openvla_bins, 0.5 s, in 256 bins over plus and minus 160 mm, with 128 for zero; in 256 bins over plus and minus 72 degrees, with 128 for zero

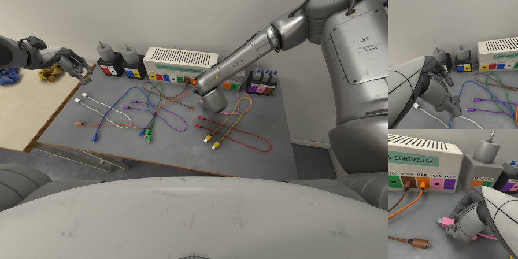R 56 -145 691, -34 22 92, 58 -72 38, 5, tips 16 34 134, 19 62 136, 7 49 67, -11 46 60. L -396 -202 495, 33 36 87, 26 85 -45, 13, tips 16 -30 122, 18 -72 123, 7 -47 80, -11 -43 71. Base. Head 0 62. Camera 1392, 0 -47 -88

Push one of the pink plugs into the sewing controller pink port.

127 131 135 128 128 128 0 128 124 131 127 132 131 128 128 129 128 128 128 128 128 128 128 128 128 34 128 128 128 128 128 128 128 128 128 128 128 128 128 128 128 128 128
